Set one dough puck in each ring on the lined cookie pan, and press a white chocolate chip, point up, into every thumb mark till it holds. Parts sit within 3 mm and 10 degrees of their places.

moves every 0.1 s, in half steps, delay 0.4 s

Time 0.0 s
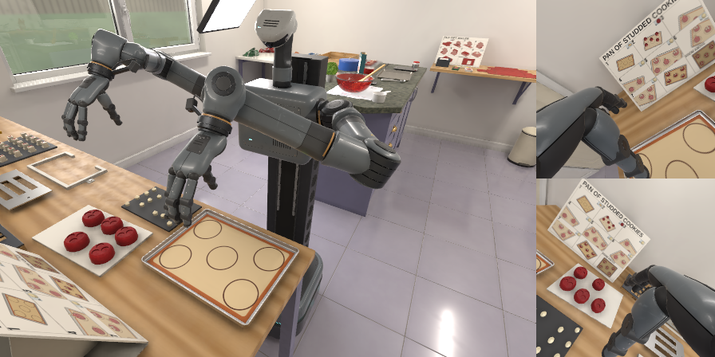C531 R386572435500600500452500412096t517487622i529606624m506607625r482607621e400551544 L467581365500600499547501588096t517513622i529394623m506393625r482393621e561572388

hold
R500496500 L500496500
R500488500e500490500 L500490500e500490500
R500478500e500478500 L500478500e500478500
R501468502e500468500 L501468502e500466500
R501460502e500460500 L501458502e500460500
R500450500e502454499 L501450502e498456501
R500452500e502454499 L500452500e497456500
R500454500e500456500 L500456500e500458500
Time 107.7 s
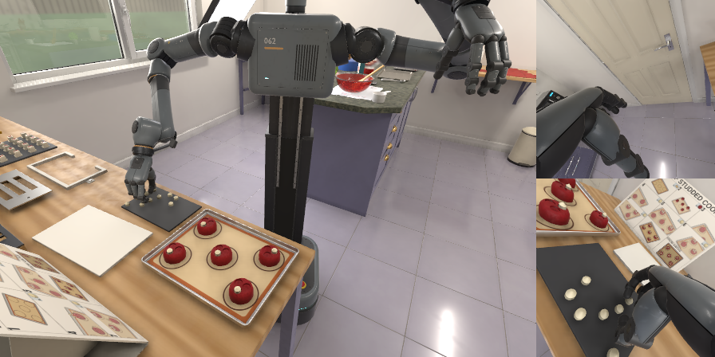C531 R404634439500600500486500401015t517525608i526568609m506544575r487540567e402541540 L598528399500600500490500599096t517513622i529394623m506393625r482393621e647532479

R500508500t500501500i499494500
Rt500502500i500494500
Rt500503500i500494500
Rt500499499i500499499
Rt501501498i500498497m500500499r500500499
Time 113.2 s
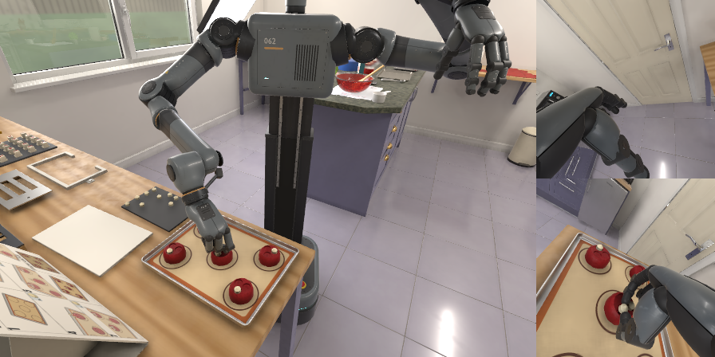C531 R471631381500600500560500420006t516529608i525558609m506545564r486543556e415562476 L598528399500600500490500599096t517513622i529394623m506393625r482393621e647532479

R496516501m500499505r500499505
R499522498r500499504
R501532496m500500502
R497540497
R494538500i500505505
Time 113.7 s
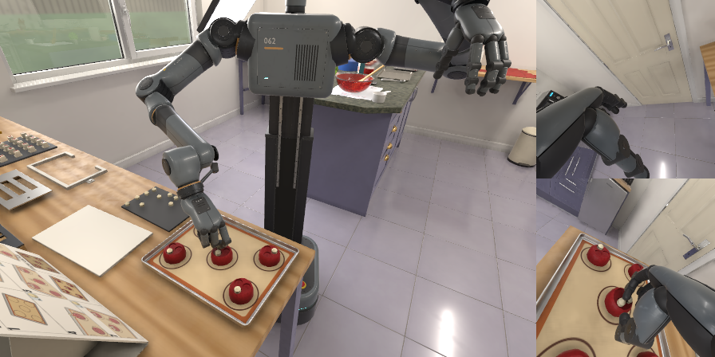C531 R467629383500600500560500420011t517527608i526565609m506544572r487541563e412560479 L598528399500600500490500599096t517513622i529394623m506393625r482393621e647532479

hold
R489520506i501509509
R490508508i501511510
R492500509i501512510 L496500493
R494492508i501511509
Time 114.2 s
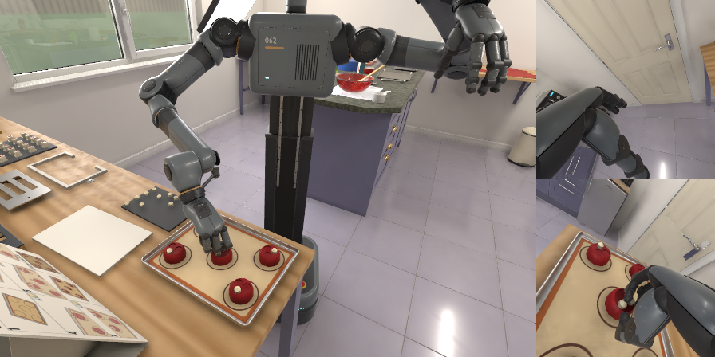C531 R469631382501600498560498420007t517528608i525559602m506544575r487540566e414562478 L599528400500600500490500599096t517513622i529394623m506393625r482393621e648532479

R497484503i501510507
R500478500 L502500499
R501482497i500498498
Ri499494495
R501498502i499494496
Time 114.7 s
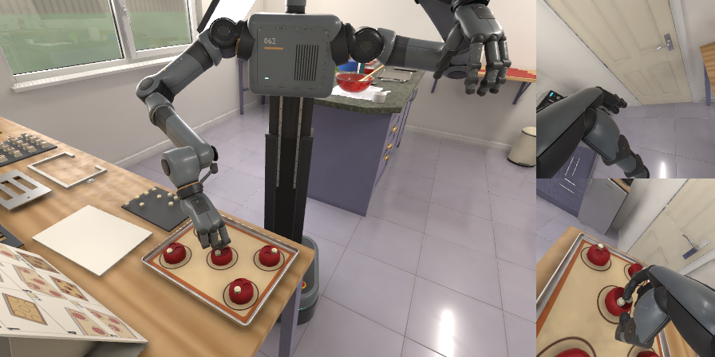C531 R467629384501600500560499420011t517528608i526567612m506544575r487540566e412561479 L598528399500600500490500599096t517513622i529394623m506393625r482393621e647531479

L498500501
R498498501t500497500i500502499
R489494506
R480492515e482482514
R463494529500506500500
